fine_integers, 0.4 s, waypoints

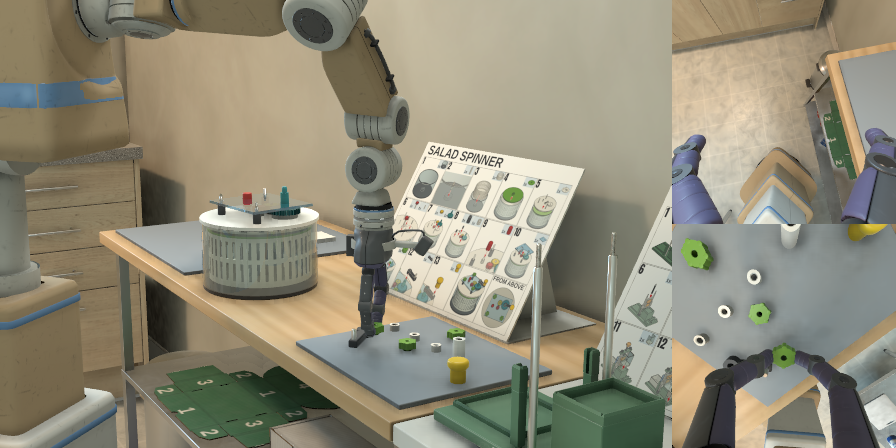R 115 -596 56, 0 0 -100, -100 -8 0, 19, tips 0 -18 145, 0 17 146. L 419 271 251, 34 31 -89, 67 -74 0, 126, tips 0 95 133, 0 -94 134. Base. Camera -1197 -1069 500, 91 37 -21, 37 -93 -1
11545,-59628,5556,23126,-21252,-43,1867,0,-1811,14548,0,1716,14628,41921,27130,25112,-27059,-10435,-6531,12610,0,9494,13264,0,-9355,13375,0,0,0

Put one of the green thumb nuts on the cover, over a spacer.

18609,-53440,9754,27834,-14611,-33,413,0,-233,13851,0,-872,13441,41911,27158,25114,-27069,-10442,-6527,12610,0,9494,13267,0,-9464,13315,-3,-1,-1
